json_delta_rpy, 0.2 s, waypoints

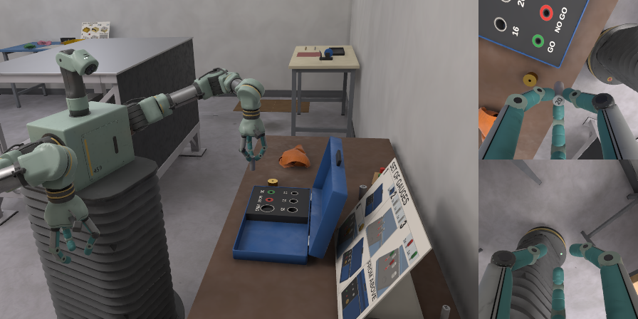R 337 -362 146, -1 0 -100, -82 -57 0, 39, tips 0 -28 146, 24 14 147, -24 14 147. L 482 328 143, 0 0 -100, -35 -94 0, 15, tips 0 16 146, 13 -7 146, -14 -8 146. Base. Camera 1090 -899 735, -44 81 -40, 89 46 -4

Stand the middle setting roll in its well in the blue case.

{"right": {"position": {"x": 0.6, "y": 1.1, "z": 0.2}, "rotation": {"roll": -0.1, "pitch": -0.1, "yaw": -0.9}, "grip": 0.28, "thumb": {"thumb_x": 0.0, "thumb_y": 0.0, "thumb_z": 0.1}, "index": {"index_x": 0.7, "index_y": 0.5, "index_z": -0.1}, "middle": {"middle_x": -0.7, "middle_y": 0.5, "middle_z": -0.1}}, "left": {"position": {"x": 0.5, "y": 1.1, "z": -0.4}, "rotation": {"roll": -0.1, "pitch": 0.0, "yaw": 0.0}, "grip": 0.01, "thumb": {"thumb_x": 0.0, "thumb_y": -6.4, "thumb_z": -2.5}, "index": {"index_x": -8.1, "index_y": 5.6, "index_z": -4.2}, "middle": {"middle_x": 9.2, "middle_y": 6.6, "middle_z": -5.0}}, "base": {"forward": -5.9, "left": 53.2, "turn_left": -6.3}}
